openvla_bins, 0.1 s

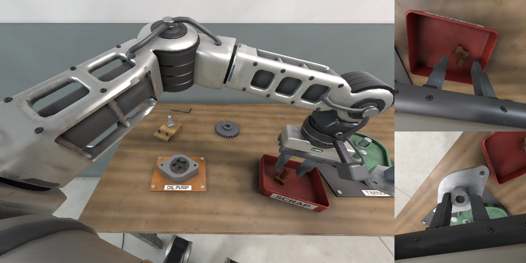R 402 90 260, 0 72 69, -83 -39 40, 29. L 240 96 355, 0 72 70, -95 -22 23, 40. Base. Head 19 44. Camera 1210, 0 -72 -70

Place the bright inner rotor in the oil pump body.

128 128 128 128 128 128 1 121 120 127 128 128 128 93 128 128 128 128 128
